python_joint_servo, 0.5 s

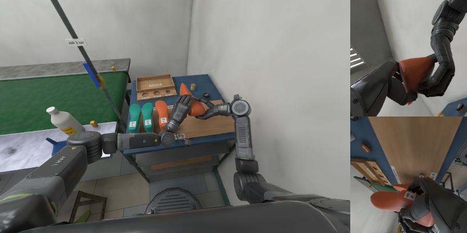R joints 18 12 7 103 63 -85 136, 518 -153 1019, 56 81 15, 2 17 -98, 46, tips 15 15 124, 21 76 126, 4 76 126, -13 75 122, -28 72 109. L joints 57 15 -99 88 -76 -59 117, 516 -120 1029, 86 -47 -20, -8 28 -96, 48, tips 16 -14 124, 21 -77 125, 4 -76 126, -12 -73 122, -28 -72 110. Torso joints 368. Base. Head -5 50. Camera 71 -8 1456, 64 -5 -77, -8 -100 0
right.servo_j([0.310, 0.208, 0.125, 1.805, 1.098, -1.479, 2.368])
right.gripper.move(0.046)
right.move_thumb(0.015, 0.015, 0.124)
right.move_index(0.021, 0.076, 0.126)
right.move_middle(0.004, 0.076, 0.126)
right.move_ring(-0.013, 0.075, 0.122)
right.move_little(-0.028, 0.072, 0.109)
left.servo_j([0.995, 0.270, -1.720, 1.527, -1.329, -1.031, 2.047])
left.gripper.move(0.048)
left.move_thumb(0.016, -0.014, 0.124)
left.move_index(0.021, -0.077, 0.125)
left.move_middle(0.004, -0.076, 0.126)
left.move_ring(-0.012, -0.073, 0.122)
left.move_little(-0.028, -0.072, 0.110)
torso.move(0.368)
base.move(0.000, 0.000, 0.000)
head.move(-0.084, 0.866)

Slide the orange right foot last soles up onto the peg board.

right.servo_j([0.301, 0.235, 0.158, 1.782, 1.135, -1.488, 2.332])
right.gripper.move(0.071)
right.move_thumb(0.015, 0.003, 0.124)
right.move_index(0.021, 0.089, 0.126)
right.move_middle(0.004, 0.091, 0.126)
right.move_ring(-0.013, 0.090, 0.122)
right.move_little(-0.027, 0.088, 0.109)
left.servo_j([0.999, 0.289, -1.720, 1.550, -1.327, -1.024, 2.032])
left.gripper.move(0.033)
left.move_thumb(0.017, -0.048, 0.115)
left.move_index(0.021, -0.058, 0.121)
left.move_middle(0.004, -0.065, 0.123)
left.move_ring(-0.012, -0.068, 0.121)
